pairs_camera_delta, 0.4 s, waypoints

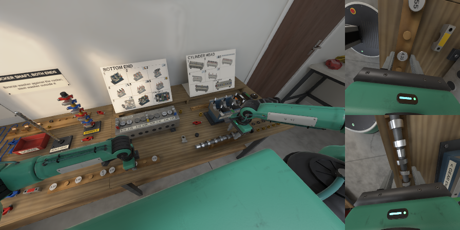R 366 110 699, 0 66 76, -31 -72 62, 52. L -209 264 629, 0 65 76, -30 -72 62, 44. Base. Camera 1478, 0 -66 -76

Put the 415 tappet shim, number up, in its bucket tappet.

R: position x=+0 y=+0 z=+0 | L: position x=+0 y=+0 z=+0 rotation rx=-0.1 ry=+0.3 rz=-0.3 grip=-20 | base forward=+0 left=+0 turn_left=+0.0
